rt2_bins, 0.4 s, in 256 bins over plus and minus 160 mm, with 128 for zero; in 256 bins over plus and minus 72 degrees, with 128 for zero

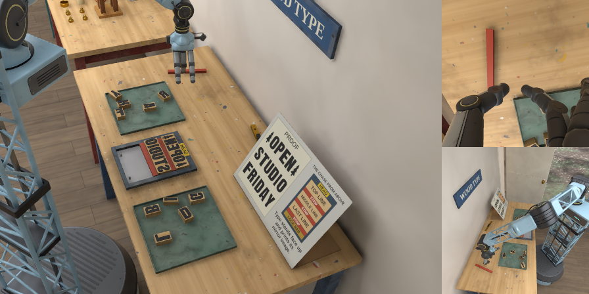R 817 -85 943, -2 -1 -100, -77 -63 3, 23, tips 0 -24 176, 30 124 157, 0 22 178, -30 124 157. Base. Camera -603 -1003 2139, 64 31 -71, 49 -87 5

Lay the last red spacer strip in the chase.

0 176 142 123 127 128 125 216 128 128 128 128 128 128 128 128 128 128 128 128 128 128 128
